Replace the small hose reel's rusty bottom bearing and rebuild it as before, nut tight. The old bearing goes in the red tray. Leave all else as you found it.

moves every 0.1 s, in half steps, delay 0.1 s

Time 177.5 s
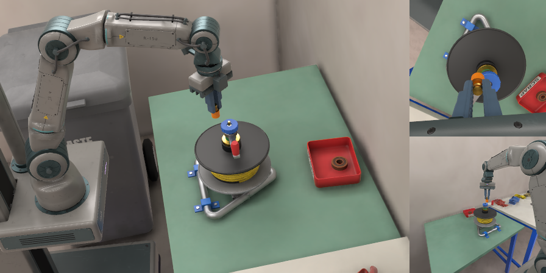C543 R481774566499600500569501572012e394713573

R520510498
hold
hold
hold
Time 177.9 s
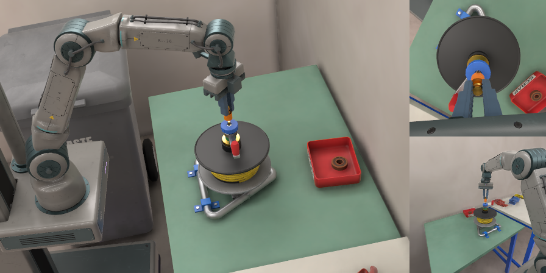C543 R486776565499600500566501575012e400716574

hold
R500500500
R500504500
R500514500
R500520500
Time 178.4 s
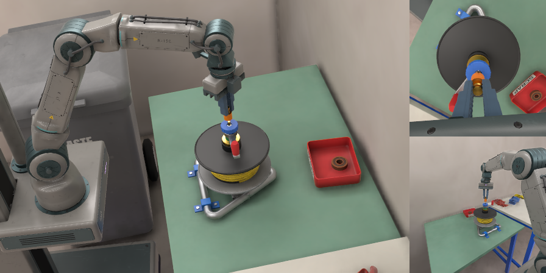C543 R486776565499600500566501575012e400716574

R500520500
R500520500
R500524500
R500528500
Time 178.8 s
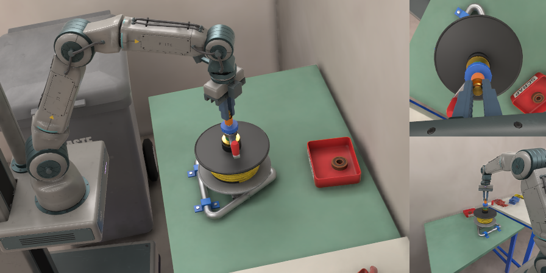C543 R486780565499600500566501575012e400716574

R500534500
R500538500501500502500
R500538500
hold
